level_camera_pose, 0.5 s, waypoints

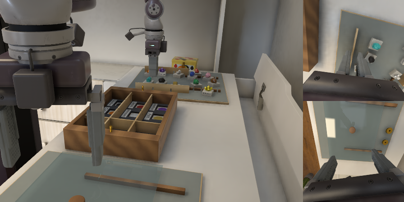R -116 189 299, 0 100 0, 100 0 6, 94. L 13 279 996, 0 100 0, 13 0 99, 20. Base. Camera 361, 1 37 93, 100 -2 0
R471547325500600500600500506094 L503570499500600500513500599020 B500500500

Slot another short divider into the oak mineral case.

L511579498
